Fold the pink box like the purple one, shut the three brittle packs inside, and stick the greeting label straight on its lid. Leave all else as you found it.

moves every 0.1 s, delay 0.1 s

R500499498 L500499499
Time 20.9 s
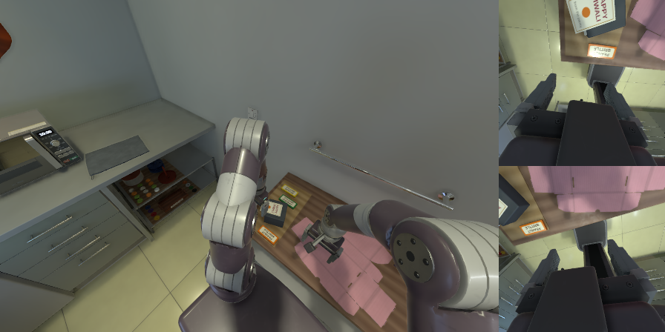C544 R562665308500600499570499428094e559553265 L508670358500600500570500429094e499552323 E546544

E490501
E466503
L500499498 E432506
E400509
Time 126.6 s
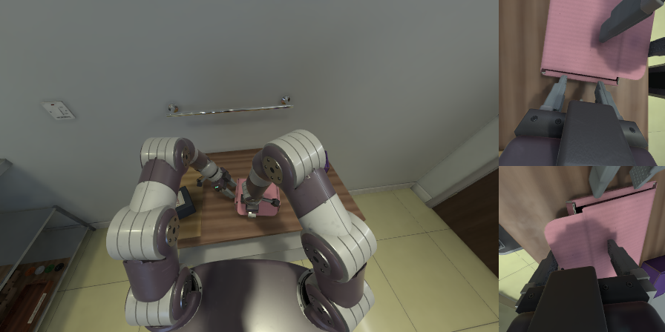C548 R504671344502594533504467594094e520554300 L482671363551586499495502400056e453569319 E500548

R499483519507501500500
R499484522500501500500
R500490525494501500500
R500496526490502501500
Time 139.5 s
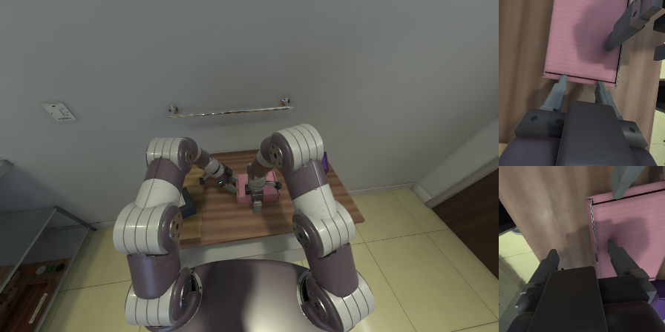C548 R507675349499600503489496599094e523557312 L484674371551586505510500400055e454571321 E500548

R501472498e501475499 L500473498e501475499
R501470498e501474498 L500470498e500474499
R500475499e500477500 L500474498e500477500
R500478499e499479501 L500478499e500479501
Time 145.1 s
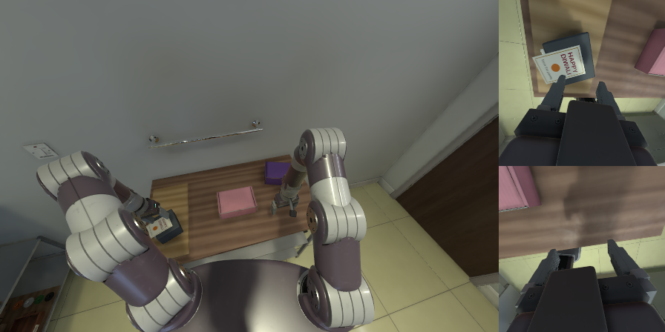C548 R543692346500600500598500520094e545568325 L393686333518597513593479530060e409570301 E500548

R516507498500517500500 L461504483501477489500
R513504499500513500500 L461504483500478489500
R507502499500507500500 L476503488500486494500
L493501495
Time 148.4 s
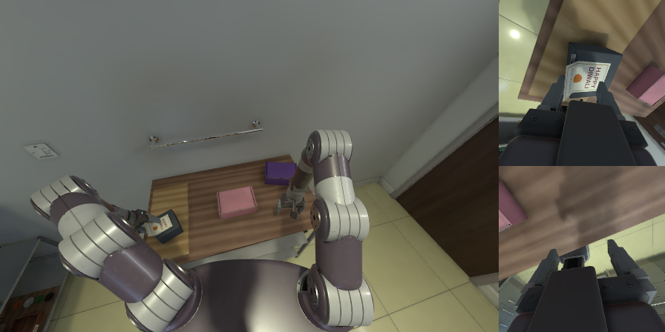C548 R548695345500600500600500500094e549570326 L385699332527594520576466556060e397584299 E500548

hold
L501499499500500500460
L501499499500500500460
L501499499500500500460
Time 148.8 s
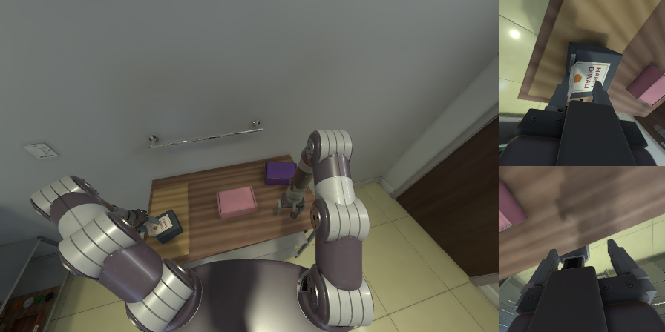C548 R548695345500600500600500500094e549570326 L385699332527594520576466556020e397584299 E500548

L501499499500500500479
hold
hold
hold
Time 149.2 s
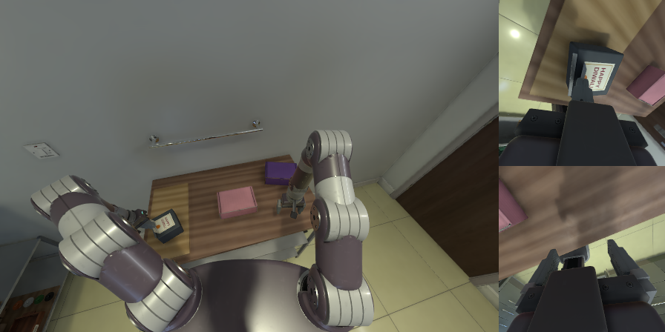C548 R548695346500600500600500500094e549570326 L385699332527594520576466556000e397584300 E500548

hold
hold
L501497499
L504491501
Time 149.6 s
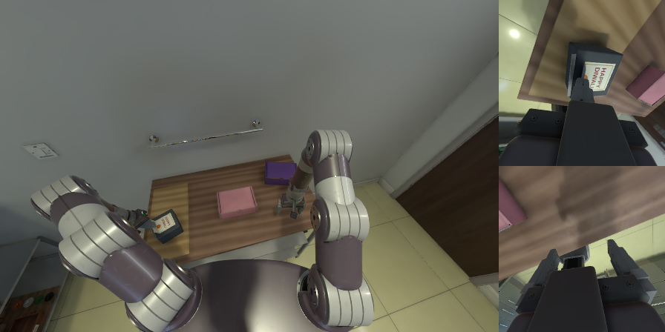C548 R548695345500600500600500500094e549570326 L385699332527594520576466556000e397584299 E500548

L509482505
L514474509
L515472509
L514472509
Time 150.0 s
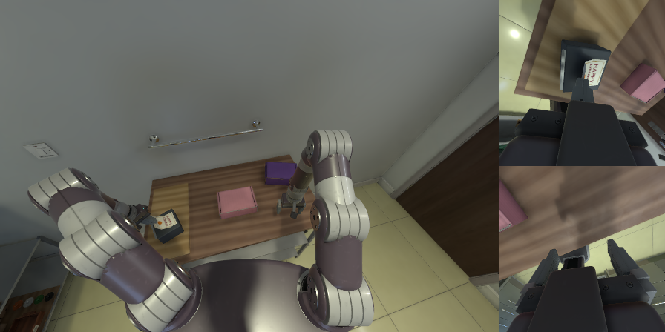C548 R548695345500600500600500500094e549570326 L390689335527594520576467556000e402576300 E500548

L513473509
L517476510499498500500
L525479514497495502500
L535485519493490504500
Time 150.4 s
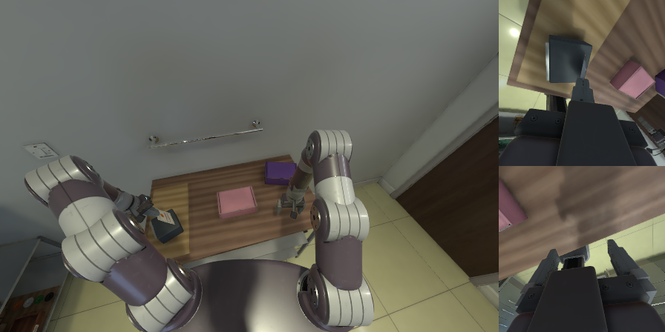C548 R548695346500600500600500500094e549570326 L400678342523596518573471561000e411567302 E500548

L545492525489485507500
L550495528488481509500
L552496529489479510500
L553496529491479509500
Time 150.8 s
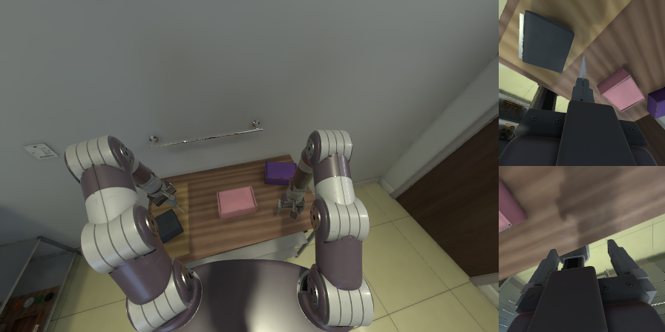C548 R548695345500600500600500500094e548570325 L418677353508599506558490581000e429562312 E500548

L553497529493478507500
L553497530496478505500
L554497530498478502500
L555497530500477499500
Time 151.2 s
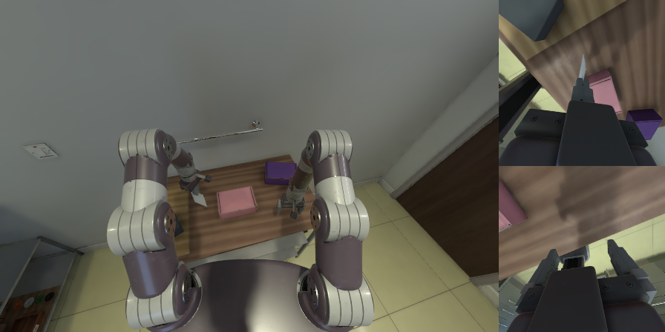C548 R548695345500600500600500500094e548570325 L442675366498600500530501595000e447566320 E500548

L555498531502477499500
L555500531502477499500
L556502531502477499500
L551505528502479499500
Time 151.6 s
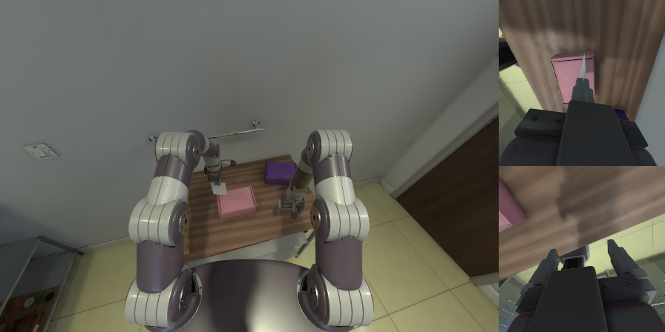C548 R548695345500600500600500500094e548570325 L469676381498600501493498600000e461573326 E500548

L543506524502482498500
L529505516502487498500
L512502507
hold
